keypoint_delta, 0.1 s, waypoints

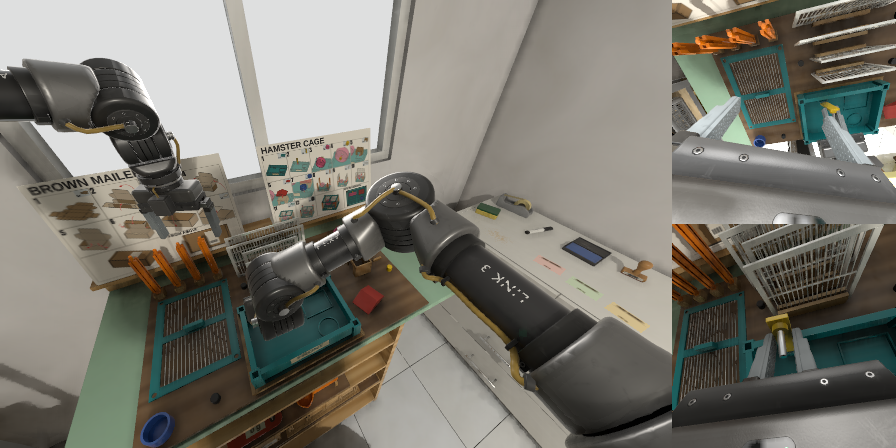R -181 522 354, -38 67 64, 89 7 45, 23. L -335 344 400, 0 100 0, 100 0 6, 110. Base. Camera 1480, 0 63 78, 100 0 0

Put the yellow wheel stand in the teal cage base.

R500506500520502510480498490 L499500500 B500500501
